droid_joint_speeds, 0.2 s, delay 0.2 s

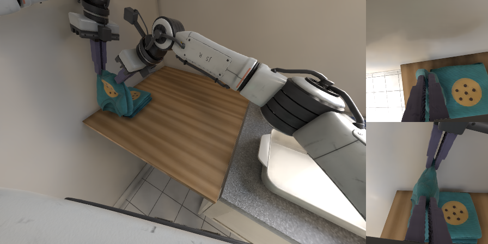R joints 88 -14 -73 56 -87 51 -3, 506 323 172, 12 80 -59, 94 -29 -20, 6. L joints 120 31 -126 50 -76 106 -101, 544 431 177, -18 33 -93, 92 -28 -27, 6. Torso joints 338. Base. Head 12 49. Camera 147 16 404, 65 13 -75, 20 -98 0

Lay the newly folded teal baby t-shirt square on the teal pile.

[-0.04, 0.03, -0.04, -0.06, -0.06, -0.09, -0.15, 0.95, -0.18, -0.20, 0.03, -0.36, -0.02, -0.09, -0.10, 0.95, 0.000, 0.000, 0.000, 0.00, 0.00, 0.00]
